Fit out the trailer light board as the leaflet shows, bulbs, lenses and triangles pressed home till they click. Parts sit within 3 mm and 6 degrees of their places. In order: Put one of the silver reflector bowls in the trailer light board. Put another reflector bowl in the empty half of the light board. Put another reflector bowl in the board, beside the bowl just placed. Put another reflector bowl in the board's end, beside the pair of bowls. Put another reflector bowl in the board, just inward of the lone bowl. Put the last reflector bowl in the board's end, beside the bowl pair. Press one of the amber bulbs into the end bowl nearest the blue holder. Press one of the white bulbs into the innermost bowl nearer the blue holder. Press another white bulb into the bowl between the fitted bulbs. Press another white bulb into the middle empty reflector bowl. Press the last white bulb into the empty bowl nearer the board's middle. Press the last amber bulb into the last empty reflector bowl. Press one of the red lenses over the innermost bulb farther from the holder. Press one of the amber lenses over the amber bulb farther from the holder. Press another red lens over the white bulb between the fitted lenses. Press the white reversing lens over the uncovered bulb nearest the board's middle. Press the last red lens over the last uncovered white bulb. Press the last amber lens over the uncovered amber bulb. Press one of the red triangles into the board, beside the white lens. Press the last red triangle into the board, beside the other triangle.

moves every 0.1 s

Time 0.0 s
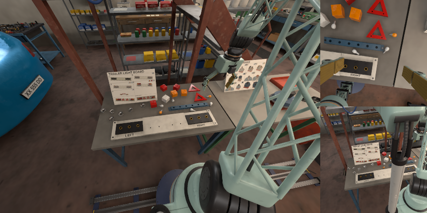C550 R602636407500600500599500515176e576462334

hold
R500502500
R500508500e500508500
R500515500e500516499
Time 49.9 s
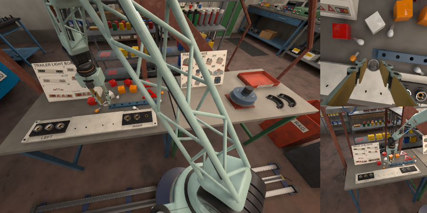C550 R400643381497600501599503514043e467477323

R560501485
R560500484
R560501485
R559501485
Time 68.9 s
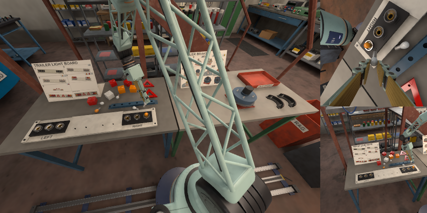C550 R469642383538586465447551568024e486482347

R466496473511508475500
R467497474515506476500
R468496474517506476500
R467496474521505478500
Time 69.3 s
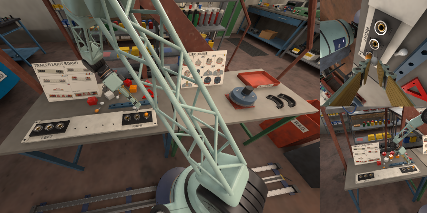C550 R457640373560576477470548582024e462488337

R467497475523504479500
R468496473526504481500
R469497476527503483500
R472500477526501485500
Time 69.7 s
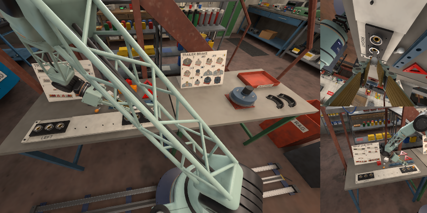C550 R441638361580560502486515598024e441497321

R476509481522499487500
R483517485515499489500
R491520493508499493500
R497517498
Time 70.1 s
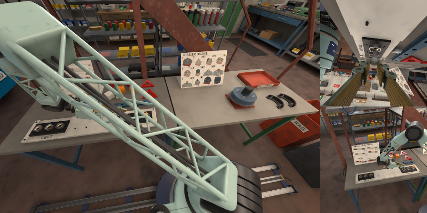C550 R435645356588546514485497599024e425510313

hold
hold
R500500500500500501500
hold
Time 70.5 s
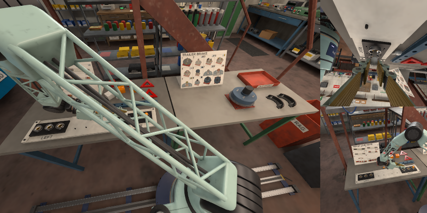C550 R435646356587547514485497599024e424511313

hold
R501501500
R502502500500500499500
R501504500
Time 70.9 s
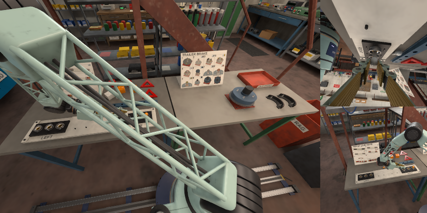C550 R435647356588546514485497599024e424512313

R500505500
R500505500
R500505500
R500505500
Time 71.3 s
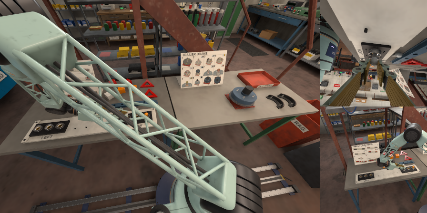C550 R435649356588546514485497599024e423514314

R500505500
R500505500
R500505500
R500505500
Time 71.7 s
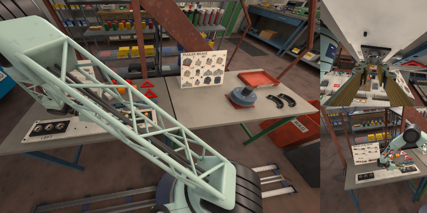C550 R435651356588546514486497599024e422515314

R500505500
R500505500
R500505500
R500507500
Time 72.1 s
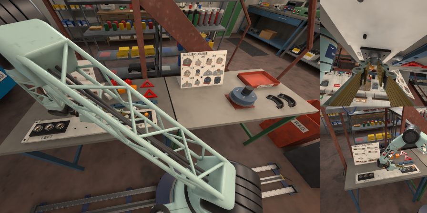C550 R435652356588545514485497599024e421517315

R500509500
R500510500
R500500500
R500499500499500502500
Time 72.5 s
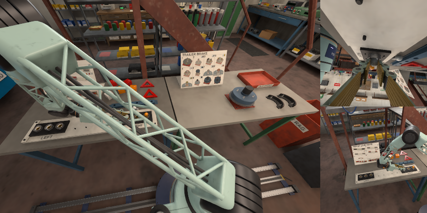C550 R435653356588545514485497599024e421518314

R500499500
hold
hold
hold
R500498500
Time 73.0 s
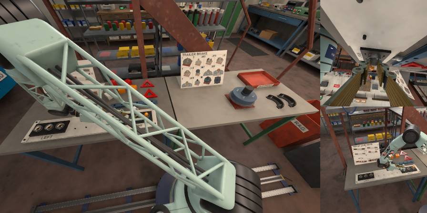C550 R435653356588546514485497599023e421517315

R500497500
hold
hold
R500500500500500500500
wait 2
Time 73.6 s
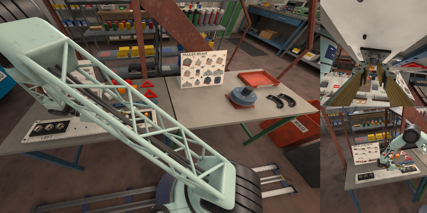C550 R435653356587546514485497599023e421516315

hold
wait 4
R500500500500500500511
hold
hold
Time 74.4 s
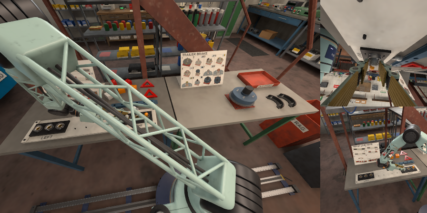C550 R435653356588546514485497599035e421516315

hold
R500498500
R500490500
R499479500500501500500
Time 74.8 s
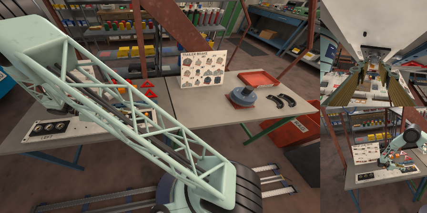C550 R435650356588546514486497599035e422515314

R497466504501503504500
R495461510504505509500
R491475518509510517500
R486496526514514522496
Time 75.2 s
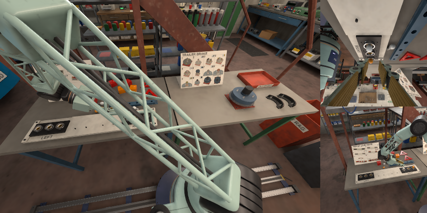C550 R432638362579560510498486599035e433501314

R483506532519518524500
R481508534523522526500
R478509538524525528500
R476510541523528530500
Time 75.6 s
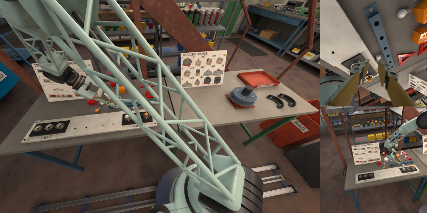C550 R423642377557582511540462583031e445492320

R475510544522531532500
R475510545520533533500
R474509546518535533500
R475509544515534532500
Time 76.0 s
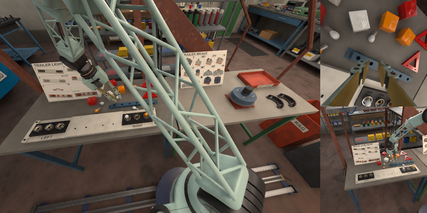C550 R413646396524596515588472539031e457485326

R477508541513530529500
R481507534511525525500
R486505523508518518500
R492503514506510512500
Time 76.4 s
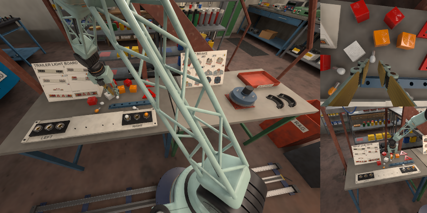C550 R406648408504597523600495506031e464483331

R496502506504504506500
hold
R499501500
hold
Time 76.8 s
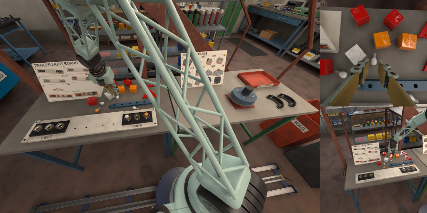C550 R405648410500597526600500502031e465482331

hold
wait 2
R501501500
hold
hold
